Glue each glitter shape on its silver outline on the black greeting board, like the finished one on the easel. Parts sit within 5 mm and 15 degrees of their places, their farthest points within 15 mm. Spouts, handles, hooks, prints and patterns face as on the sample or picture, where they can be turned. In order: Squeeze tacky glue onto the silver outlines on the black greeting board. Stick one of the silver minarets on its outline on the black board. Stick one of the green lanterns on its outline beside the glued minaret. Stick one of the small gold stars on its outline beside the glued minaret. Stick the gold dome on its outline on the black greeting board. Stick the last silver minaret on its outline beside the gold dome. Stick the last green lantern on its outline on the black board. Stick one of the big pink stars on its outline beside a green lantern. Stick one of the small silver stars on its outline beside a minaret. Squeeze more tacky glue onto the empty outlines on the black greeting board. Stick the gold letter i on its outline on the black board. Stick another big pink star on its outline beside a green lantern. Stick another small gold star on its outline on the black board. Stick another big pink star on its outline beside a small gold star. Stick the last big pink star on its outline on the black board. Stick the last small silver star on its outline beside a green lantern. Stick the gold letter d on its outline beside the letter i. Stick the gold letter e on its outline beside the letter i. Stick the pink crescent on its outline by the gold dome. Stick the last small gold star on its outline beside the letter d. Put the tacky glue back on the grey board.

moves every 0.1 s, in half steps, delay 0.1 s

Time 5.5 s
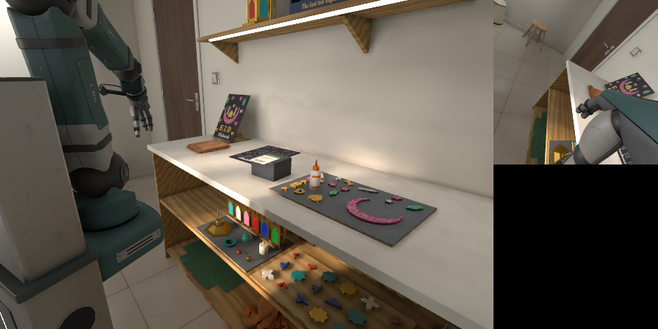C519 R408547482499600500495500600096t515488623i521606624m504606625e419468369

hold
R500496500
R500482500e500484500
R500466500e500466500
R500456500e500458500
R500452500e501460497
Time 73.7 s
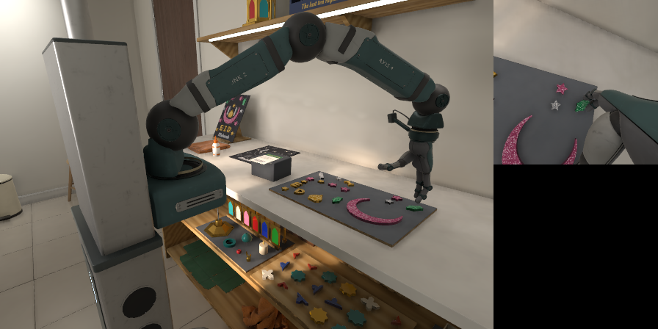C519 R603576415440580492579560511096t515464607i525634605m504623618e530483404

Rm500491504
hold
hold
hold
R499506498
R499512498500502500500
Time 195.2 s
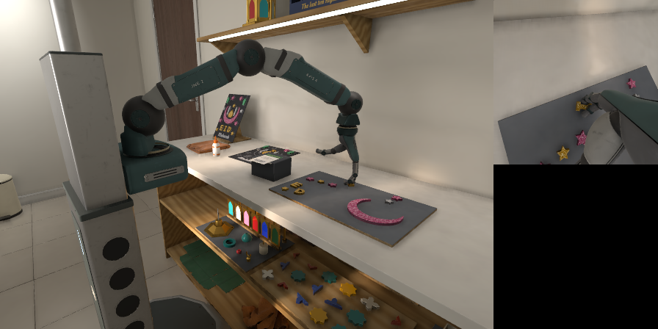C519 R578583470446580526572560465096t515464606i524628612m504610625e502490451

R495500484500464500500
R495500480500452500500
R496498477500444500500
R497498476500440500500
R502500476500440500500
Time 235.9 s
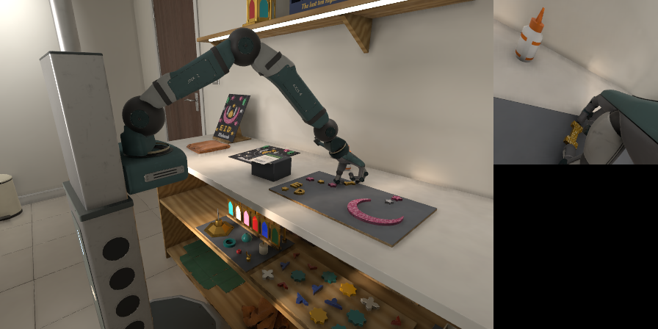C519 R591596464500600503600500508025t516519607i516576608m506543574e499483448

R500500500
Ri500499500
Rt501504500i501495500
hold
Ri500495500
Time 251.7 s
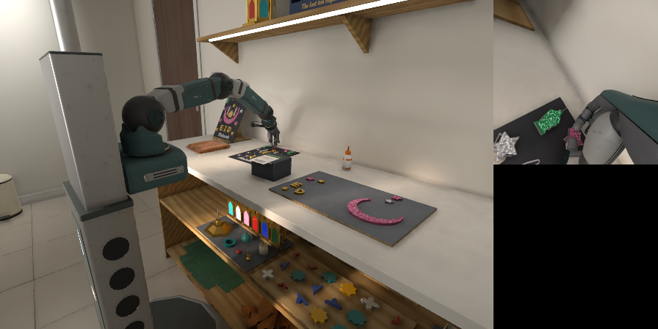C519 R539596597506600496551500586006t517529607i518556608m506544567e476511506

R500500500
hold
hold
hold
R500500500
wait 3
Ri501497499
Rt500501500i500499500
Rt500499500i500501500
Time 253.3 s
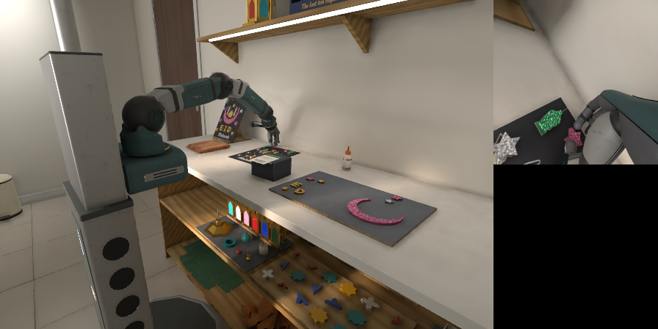C519 R539596598506600496551500586012t517525607i518561608m506544568e476510506

Rm500499505
Rm500499505
hold
hold
R500474488500502500500t500496500i499504499
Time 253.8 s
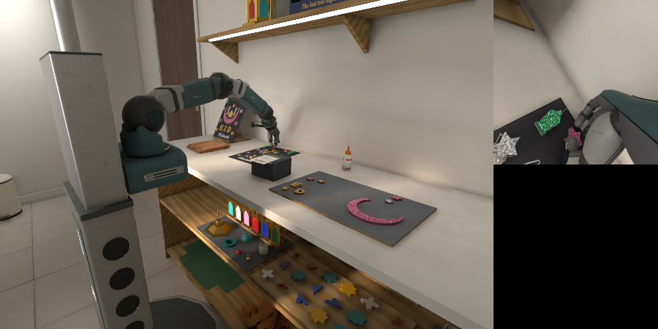C519 R539596598506600496551500586010t517529607i518565608m506543574e476510506

R500450472
R497436437501508502500
R496436403501512502500
R496440384501514502500
R496448379501514502500
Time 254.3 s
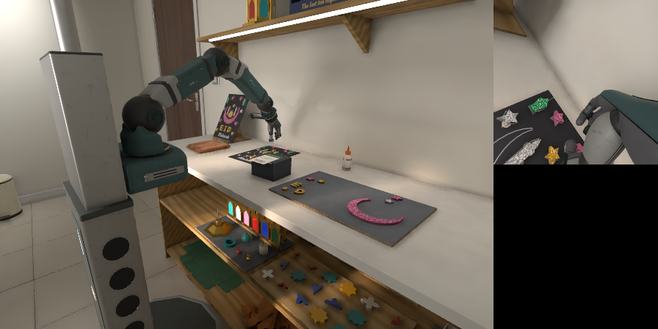C519 R538582581505600497557499582016t517525607i517569607m506543574e474490499

R496454379499516503500
R496456377500518504500
R496460372500518504500
R496468372499518503500
R498474371499520503500
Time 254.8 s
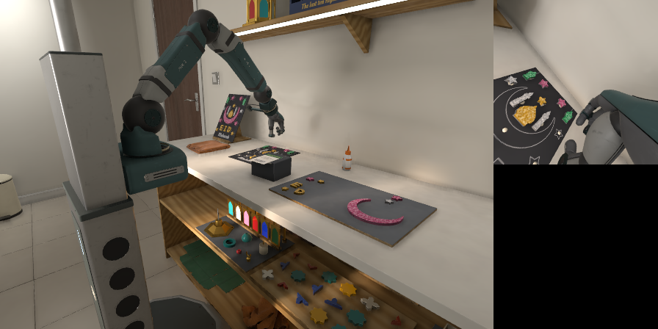C519 R536570548503600499569499572016t517525607i517569607m506543574e468465479

R498478368499522503500
R497484367500524504500
R496490365502526503500
R496494365501526502500
R496498365499526503500
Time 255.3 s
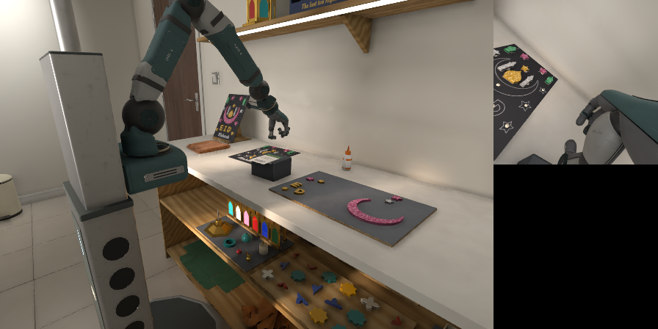C519 R534565514501600500583499555016t517525607i517569607m506543574e459452461

R498504364499530503500
R499510366501532502500
R499518366501532502500
R498530368501532502500
R499552377501532502500
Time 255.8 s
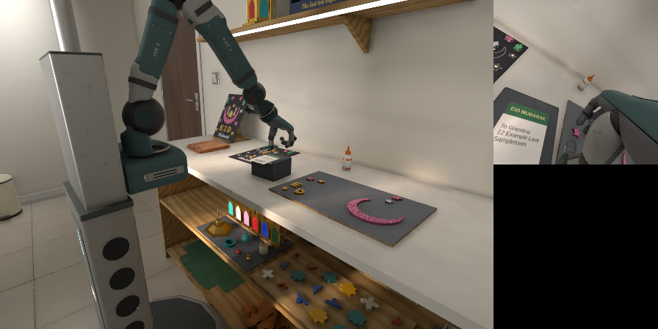C519 R532568479500600502595499530016t517525607i517569607m506543574e453447449

R499570389500530500500
R499580412500524500500
R500578437500516500500
R500566461500510500500
R501548478500506500500
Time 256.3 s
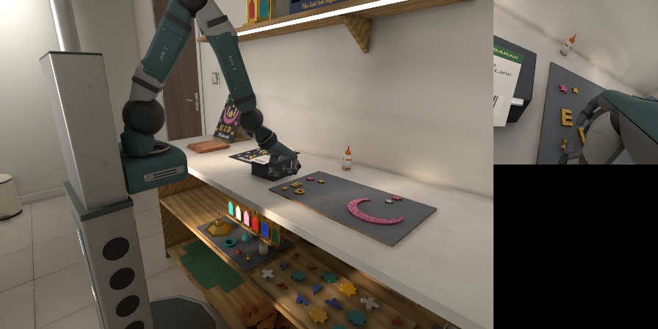C519 R531587457500600503600500509016t517525607i517569607m506543574e466453445

R500526488
hold
R501502497
R502500499
hold
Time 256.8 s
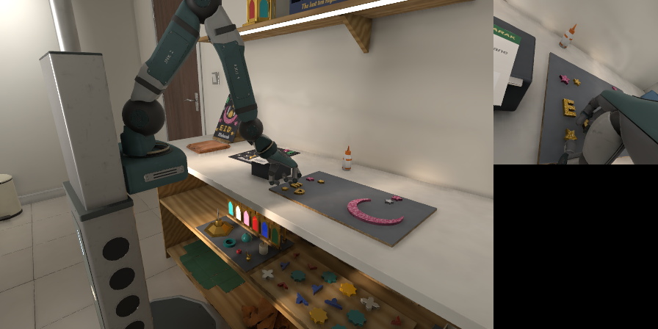C519 R531592455500600503600500507016t517525607i517569607m506543574e473456444

R502504499
R503512501501502502500
R504516500
R503516501
R500512500502502499500
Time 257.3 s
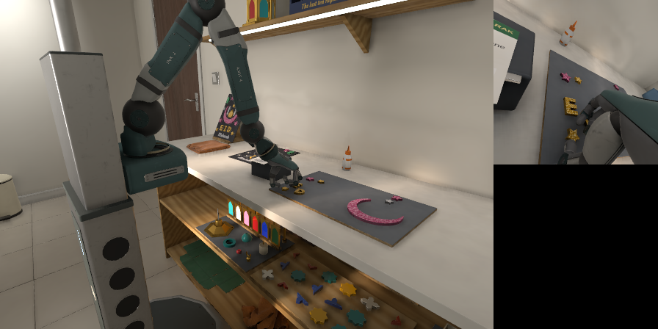C519 R532594455499600504600501506016t517525607i517569607m506543574e475458444

R500508500
R500506500500500500500
hold
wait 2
Rt500505500i500495501
hold
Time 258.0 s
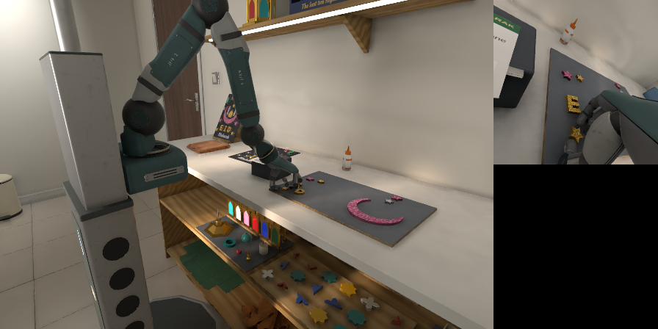C519 R532596455500600504600500505016t517525607i517569607m506543574e477460445

hold
Ri501494500
Rt500501500i501494500
Rt500497500i501494500
Rt500496500i501494500
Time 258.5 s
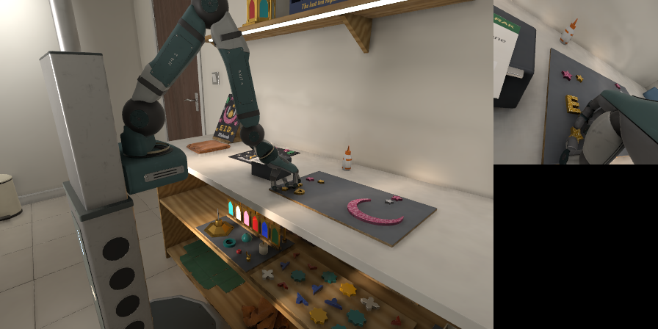C519 R532596455500600504600500505007t517530607i518561609m506543574e477459445

Ri501494500
Ri501494499
Rt500500499i500497499
Rt500504499i500498498
Rt500505499i500498498m500500497
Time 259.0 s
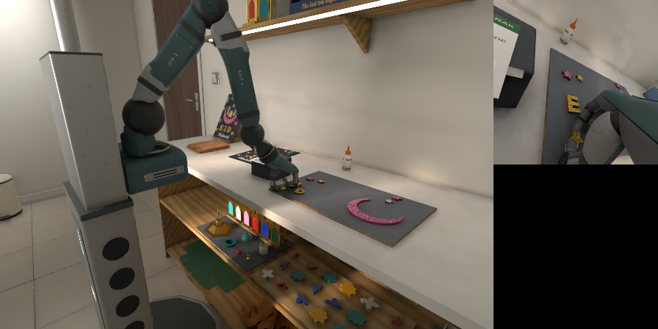C519 R532596455500600504600500505007t517526607i519554608m506543574e477459445

hold
Rt500503499i500496498m500500497
Ri501496498m500500497
Rm500500497
Rm500500497
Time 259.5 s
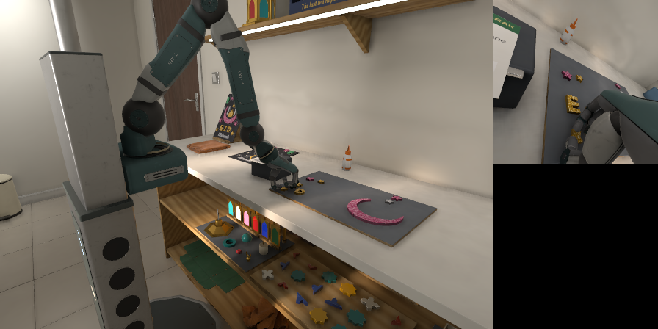C519 R532596455500600504600500505004t517530606i519555608m507543570e477459445

R500484500
R499458503m500500497
R495426515500496500500
R487402533500490500500
R480400556498482501500m500501498
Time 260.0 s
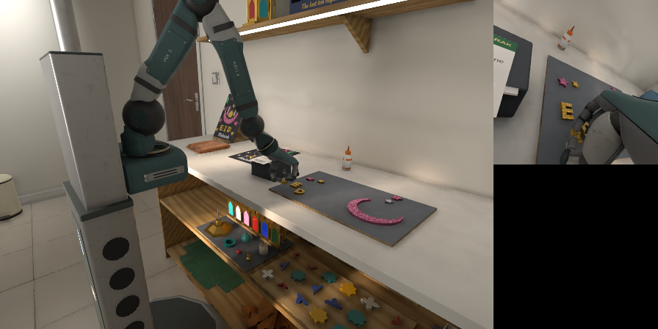C519 R532587457500600504600500507004t517530607i519555608m507543566e468454444

R473414579498476501500
R467436597500472500500
R462460611500468500500
R458478621500466500500
R456490626500466500500
